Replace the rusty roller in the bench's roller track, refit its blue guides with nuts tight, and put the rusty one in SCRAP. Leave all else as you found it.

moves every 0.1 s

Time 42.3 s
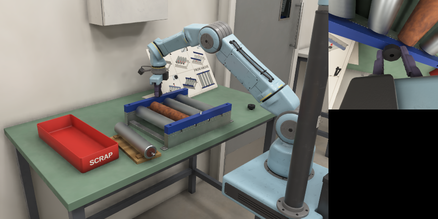C522 R495623601500600500486500401034e548547542

R491501500499442500500e507504514
R491501498499443499500e507504514
R492501496499443499500
R492501495499442499500
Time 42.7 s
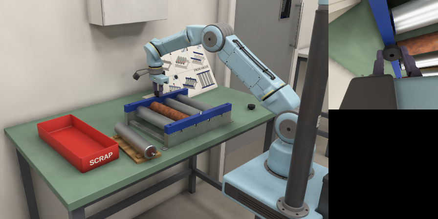C522 R491623600500600501566500425034e551549547

R494501493499443499500
R495501492499443499500
R497501492499443499500
R499501492499442499500
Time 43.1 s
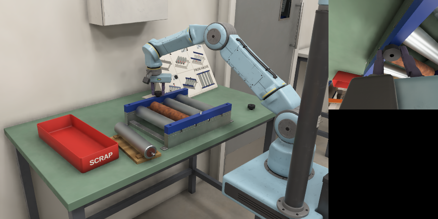C522 R490622597499600500600501501034e554548550

R500501492499442498500
R502501492500443498500
R504501493500443499500e513498508
R505501494500443499500e513499510
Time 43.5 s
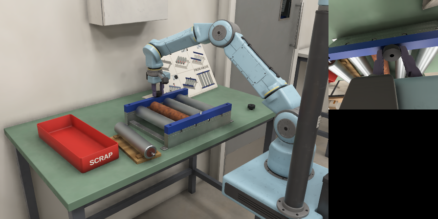C522 R492622594499600500566501576034e558547553

R506501496500444499500e512498509
R506501497500445499500e512498508
R507501499500445499500e512500509
R507501500500444499500e512501510
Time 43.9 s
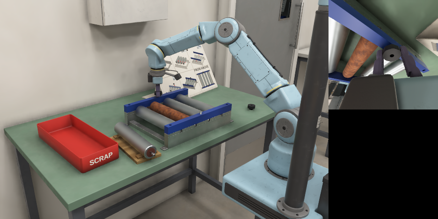C522 R495622593500600500490500599034e564546557

R506501502500446499500
R506501503500446499500
R505501505499447499500
R503501506499448498500
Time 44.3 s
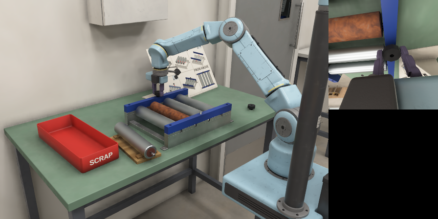C522 R498622594500600500422500562034e569547561

R502502505499454498500e507509513
R500502503500473499500e505508511
R499502501
R498502500499498499500
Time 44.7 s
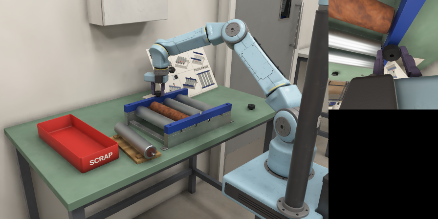C522 R499622596499600500406499534034e571549564

hold
hold
R499502499500505500510
R500502497500512500500
